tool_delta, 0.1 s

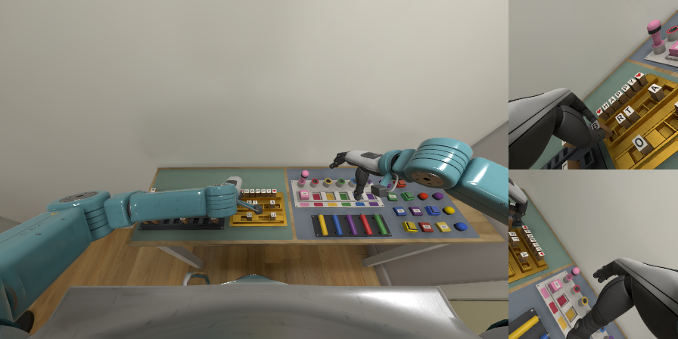R 272 423 283, 1 100 0, -29 0 96, 96, tips 15 -12 123, 21 106 124, 4 106 125. L -61 542 282, 0 100 0, 1 0 -100, 2, tips 15 -35 124, 16 -60 125, 7 -44 65. Base. Head 0 53. Camera 625, 0 80 61, 100 0 0

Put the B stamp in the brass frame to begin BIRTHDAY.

L500500508500500500498t501487496i502511496m500500499 B500500500
